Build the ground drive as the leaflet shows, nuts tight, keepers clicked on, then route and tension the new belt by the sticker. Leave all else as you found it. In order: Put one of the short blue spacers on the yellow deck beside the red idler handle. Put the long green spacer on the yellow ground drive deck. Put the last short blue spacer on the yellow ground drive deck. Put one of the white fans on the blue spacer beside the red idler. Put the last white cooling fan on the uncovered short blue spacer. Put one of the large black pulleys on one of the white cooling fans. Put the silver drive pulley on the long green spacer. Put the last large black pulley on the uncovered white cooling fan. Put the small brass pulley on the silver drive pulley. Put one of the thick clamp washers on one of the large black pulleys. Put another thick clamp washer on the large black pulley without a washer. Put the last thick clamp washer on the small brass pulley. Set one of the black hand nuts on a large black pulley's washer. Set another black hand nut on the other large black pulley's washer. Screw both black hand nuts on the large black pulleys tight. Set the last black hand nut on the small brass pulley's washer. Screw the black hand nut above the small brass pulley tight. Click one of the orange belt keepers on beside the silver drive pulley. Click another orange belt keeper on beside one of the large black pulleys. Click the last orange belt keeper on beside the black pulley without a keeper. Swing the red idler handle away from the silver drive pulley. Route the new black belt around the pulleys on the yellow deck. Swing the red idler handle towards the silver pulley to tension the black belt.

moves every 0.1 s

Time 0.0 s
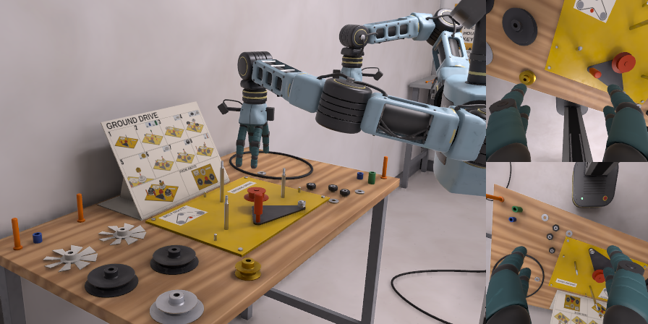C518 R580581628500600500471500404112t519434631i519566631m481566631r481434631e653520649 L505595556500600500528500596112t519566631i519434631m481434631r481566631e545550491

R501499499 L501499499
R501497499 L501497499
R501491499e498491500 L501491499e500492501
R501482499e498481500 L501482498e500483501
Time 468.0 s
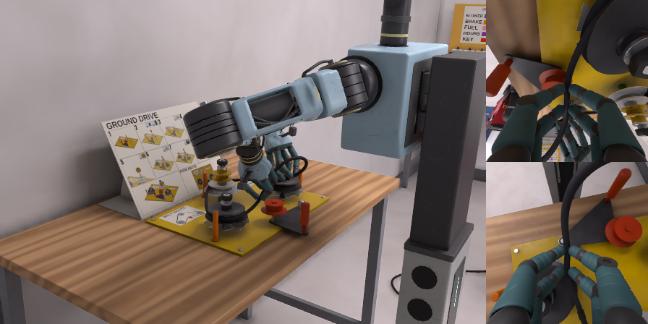C518 R534628615535586462426500433003t519490632i519510632m481509632r481490633e585559659 L513626578525585547411500546003t518510632i519490632m481490632r481509633e483560480

R477498513501477501500 L511491531498507501500
R476499515501477501500 L511492531498507501500
R477499515500477500500 L512494529498507501500
R477499515500476500500 L512494526498508501500
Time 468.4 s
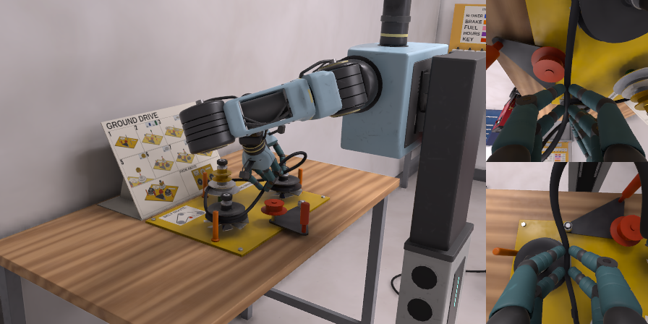C518 R526627621543586473447500415003t519490632i519510632m481509632r481490633e574559652 L517623588528586543415501553003t518510632i519490632m481490632r481509633e480562492

R479499516500476500500 L512495521499508501500
R481499519500476501500 L512495517500507501500e498499525
R483499522501477501500 L512496514500507501500e498497521
R484499524501477501500 L511497513500507501500
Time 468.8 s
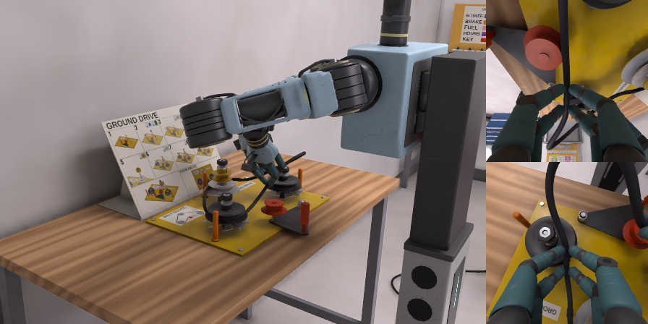C518 R519627627549586486473499404003t519490632i519510632m481509632r481490633e565559644 L521622594530587539420500561003t518510632i519490632m481490632r481509633e479562501

R486500523501478504500 L511500513498507502500
R488502522501479508500 L511504512495506504500
R490505520501480512500e504492507 L512509511492506507500
R493507518501482514500 L513514510490506510500
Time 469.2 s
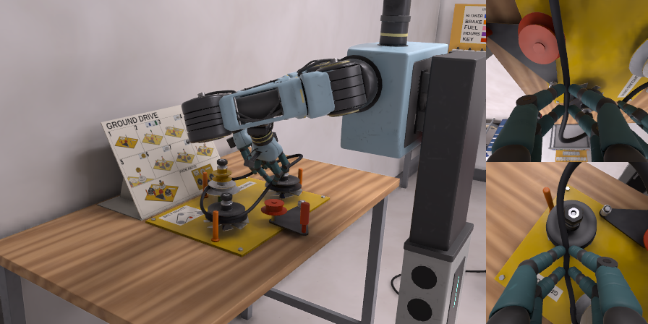C518 R514628634546589497495499400003t519490632i519510632m481509632r481490633e563557641 L524623598531589534425500566003t518510632i519490632m481490632r481509633e480561510

R497508512500487516500 L513516510488507512500
R500508506499492518500 L512515510487508514500
R503509501498497519500 L511513510486509515500
R504508498498500520500 L511512509486509516500
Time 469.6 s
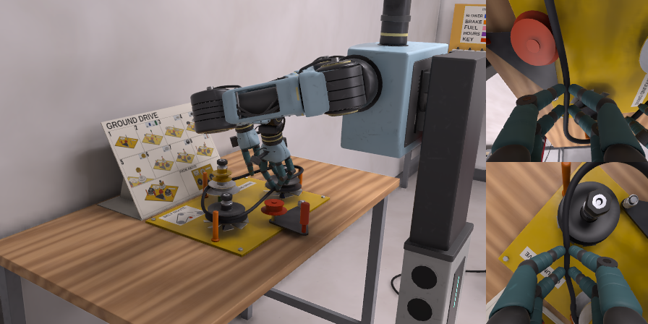C518 R512631638526597503511500401003t519490632i519510632m481509632r481490633e570555650 L528629601518597516432500574003t518510632i519490632m481490632r481509633e483560526

R504507497497501519500 L511512508486509516500
R503504497497501518500 L510512508487509515500
R502502497498502513500 L508513507491507511500
R501501497499502508500 L507514507495504507500
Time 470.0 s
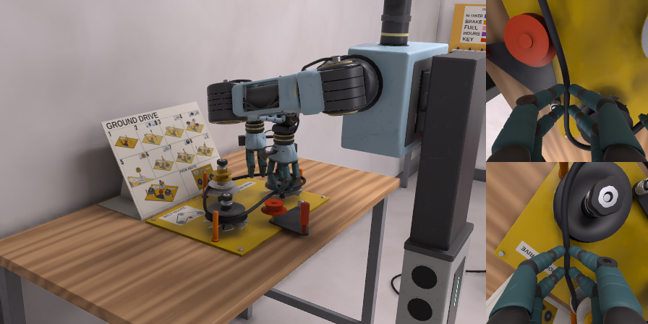C518 R513634638505600500510500400003t519490632i519510632m481509632r481490633e580556657 L531633604501600500440501580003t518510632i519490632m481490632r481509633e490559541

R500500497499502504500 L506514505498502504500
R499500497500501503500 L504512504499500502500
L502508503500494501500
R501500499500499501500 L500503503501487500500
